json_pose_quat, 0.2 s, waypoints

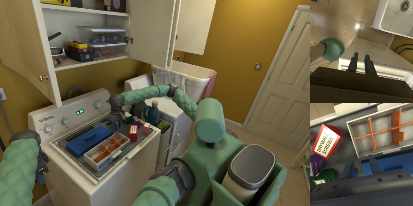R 595 213 112, 0 0 -100, -25 97 0, 43. L 415 656 148, 0 0 -100, 96 28 0, 20. Base. Camera -169 602 785, 64 -60 -48, -64 -77 10
{"right": {"position": [0.595, 0.213, 0.112], "rotation": [0.001, 0.127, -0.992, -0.001], "gripper": 0.043}, "left": {"position": [0.415, 0.656, 0.148], "rotation": [0.002, -0.600, -0.800, 0.000], "gripper": 0.020}, "base": [0.000, 0.000, 0.000]}

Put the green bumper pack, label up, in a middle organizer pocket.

{"right": {"position": [0.629, 0.174, 0.111], "rotation": [0.001, 0.114, -0.994, -0.001], "gripper": 0.057}}
